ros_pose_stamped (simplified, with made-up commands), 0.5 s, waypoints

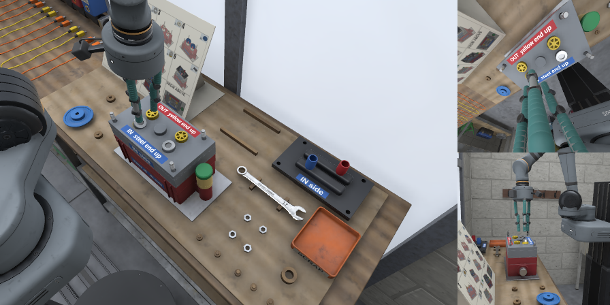R 393 78 1077, -2 17 -98, 4 -98 -17, 35. Base. Camera 155 -365 1560, 46 37 -81, 65 -76 2
pose: {position: {x: 0.3934, y: 0.0780, z: 1.0769}, orientation: {x: -0.996, y: -0.022, z: 0.010, w: 0.086}}
gripper: {position: 0.0350}
base: {forward: 0.0000, left: 0.0000, turn_left: 0.000}

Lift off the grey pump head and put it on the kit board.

pose: {position: {x: 0.3890, y: 0.0891, z: 1.0513}, orientation: {x: -0.990, y: 0.069, z: 0.004, w: 0.122}}
gripper: {position: 0.0391}
base: {forward: 0.0001, left: 0.0000, turn_left: 0.000}
